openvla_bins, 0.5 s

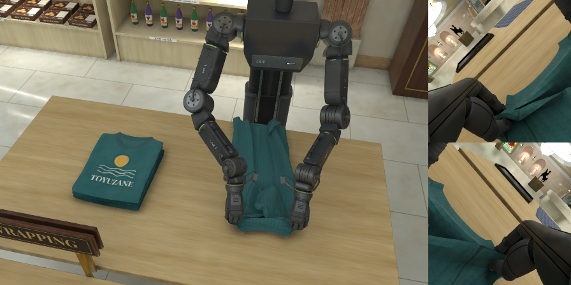R 84 280 1422, -2 74 68, 3 68 -74, 0, tips 12 28 104, 18 40 105, 3 37 105, -11 38 102, -23 40 92. L 279 299 1409, -3 74 68, 25 -65 72, 1, tips 13 -24 104, 18 -38 104, 4 -37 105, -11 -39 102, -23 -39 92. Base. Camera 2055, 1 -70 -71

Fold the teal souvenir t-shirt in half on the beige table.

128 108 114 116 128 128 0 128 128 128 128 128 128 128 128 128 128 128 128 128 128 128 129 108 114 118 126 130 0 128 128 128 128 128 128 128 128 128 128 128 128 128 128 128 128 128 128
